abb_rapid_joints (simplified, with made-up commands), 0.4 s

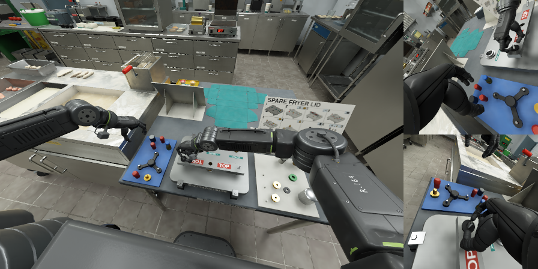R joints 77 10 -104 90 72 -34 31, 428 152 902, -24 14 -96, 50 86 0, 15, tips 14 20 91, 14 57 92, 5 38 53, -8 35 47, -18 35 43. L joints 111 90 -120 116 93 -45 -12, 443 351 1004, 0 0 -100, -82 57 0, 51, tips 12 -7 104, 20 -71 105, 5 -71 105, -8 -34 55, -18 -33 50. Torso joints 772. Base. Camera 130 17 1439, 64 11 -76, 18 -98 0
T_ROB_R: MoveAbsJ [76.9,10.3,-103.8,90.1,72.4,-34.4,31.2], v10, fine, tool0;
T_ROB_R: g_MoveTo 14.7;
T_ROB_R: Set_thumb [14.2,20.1,90.5];
T_ROB_R: Set_index [14.2,57.1,92.1];
T_ROB_R: Set_middle [5.1,37.7,52.8];
T_ROB_R: Set_ring [-7.9,34.9,47.0];
T_ROB_R: Set_little [-18.3,34.6,42.8];
T_ROB_L: MoveAbsJ [111.0,90.2,-120.4,116.4,92.7,-45.2,-11.8], v10, fine, tool0;
T_ROB_L: g_MoveTo 51.3;
T_ROB_L: Set_thumb [12.5,-7.1,104.0];
T_ROB_L: Set_index [19.8,-70.7,105.1];
T_ROB_L: Set_middle [5.0,-71.3,105.4];
T_ROB_L: Set_ring [-8.1,-34.1,55.3];
T_ROB_L: Set_little [-18.0,-32.9,49.9];
Set_torso [771.9];
Set_base [0.0,0.0,0.0];

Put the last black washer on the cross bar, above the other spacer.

T_ROB_R: MoveAbsJ [81.7,23.7,-104.1,106.3,64.8,-38.5,41.6], v200, fine, tool0;
T_ROB_R: g_MoveTo 22.4;
T_ROB_R: Set_thumb [13.2,15.2,90.4];
T_ROB_R: Set_index [13.2,64.1,91.1];
T_ROB_R: Set_middle [5.1,35.7,58.9];
T_ROB_R: Set_ring [-8.9,35.9,51.2];
T_ROB_R: Set_little [-18.3,33.6,47.0];
T_ROB_L: MoveAbsJ [111.1,90.2,-120.3,116.4,92.7,-45.4,-11.7], v10, fine, tool0;
T_ROB_L: Set_thumb [12.5,-7.3,104.1];
T_ROB_L: Set_index [19.8,-70.5,105.1];
T_ROB_L: Set_middle [5.1,-71.1,105.4];
T_ROB_L: Set_ring [-8.1,-34.1,54.8];
T_ROB_L: Set_little [-17.9,-32.9,50.0];
Set_base [0.0,0.1,0.0];
